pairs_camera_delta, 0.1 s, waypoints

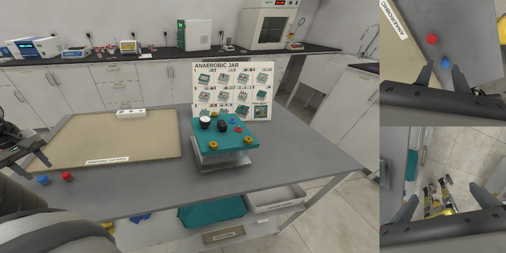R 362 52 92, 0 78 62, 68 46 -57, 110. L -473 134 446, 1 78 62, -48 55 -69, 40. Base. Camera 458, 0 -78 -62

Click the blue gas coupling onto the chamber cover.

R: position x=+0 y=+0 z=+0 rotation rx=-0.1 ry=+0.0 rz=+0.0 | L: position x=-13 y=+8 z=+1 rotation rx=+0.1 ry=-0.3 rz=+0.0 | base forward=+0 left=+0 turn_left=+0.0
